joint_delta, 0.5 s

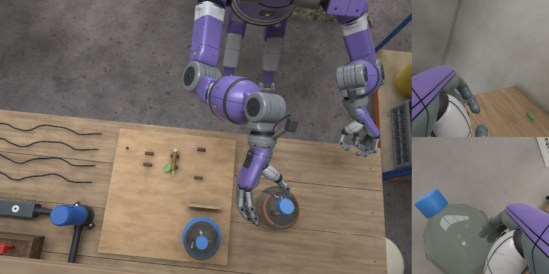R joints 104 5 -35 82 7 -81 107, 737 -10 1185, 68 59 -44, 66 -75 1, 80, tips 15 1 125, 21 96 126, 4 97 126, -13 94 122. L joints 63 36 -18 134 4 -105 111, 557 248 1032, 77 -28 -57, -34 -94 0, 10, tips 17 -29 106, 18 -64 108, 6 -44 74, -10 -40 66. Torso joints 369. Base. Camera 772 -166 1859, -26 -1 -97, -10 100 1

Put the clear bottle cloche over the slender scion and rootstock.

R510446479458551561474485t500507501i500497501m500499500r500498500 L500500500500500500500499t500499500i500500500m500500500r500500500 B500500500
